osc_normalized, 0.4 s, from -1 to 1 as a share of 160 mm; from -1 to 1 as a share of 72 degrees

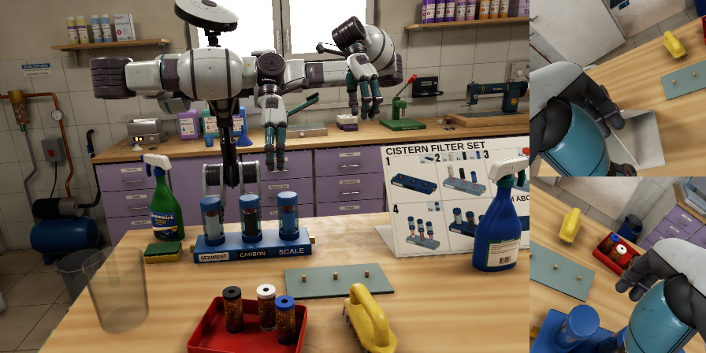R 635 203 259, 1 -1 -100, 99 -13 1, 94, tips 21 1 153, 30 116 155, 5 115 154. L 506 460 350, 0 -1 -100, -96 -27 0, 46, tips 21 -25 153, 30 -91 155, 6 -91 155. Base. Camera 1613 166 522, -95 0 -31, 2 100 -7

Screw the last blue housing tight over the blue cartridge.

[-0.280, -0.182, 0.337, -0.002, 0.004, 0.364, -0.68, 0.000, 0.000, 0.000, 0.000, 0.000, 0.000, 0.000, 0.000, 0.000, 0.000, 0.000, 0.000, 0.000, 0.000, 0.000, 0.22, 0.000, 0.000, 0.000, 0.000, 0.000, 0.000, 0.000, 0.000, 0.000, 0.000, 0.000, 0.000]
